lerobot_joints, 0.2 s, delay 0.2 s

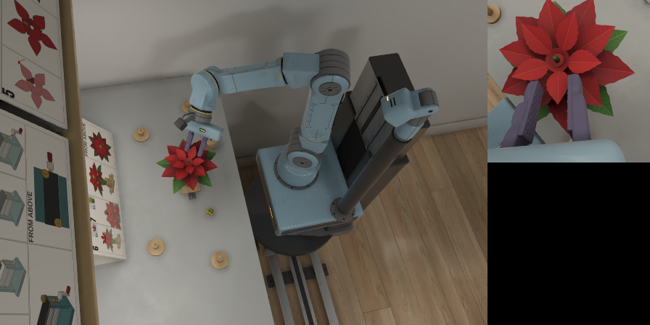R joints 27 -3 10 119 33 71 62, 449 17 160, 40 59 -70, 82 -57 0, 29. Torso joints 346. Camera 517 626 1337, -16 -41 -90, -97 22 8
{"j1.pos": 27.4, "j2.pos": -2.9, "j3.pos": 9.7, "j4.pos": 119.2, "j5.pos": 32.6, "j6.pos": 71.0, "j7.pos": 61.6, "grip.pos": 40, "t1.pos": 346.2}

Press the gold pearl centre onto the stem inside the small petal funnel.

{"j1.pos": 26.1, "j2.pos": -3.5, "j3.pos": 11.6, "j4.pos": 114.0, "j5.pos": 25.1, "j6.pos": 72.7, "j7.pos": 70.4, "grip.pos": 55, "t1.pos": 346.2}
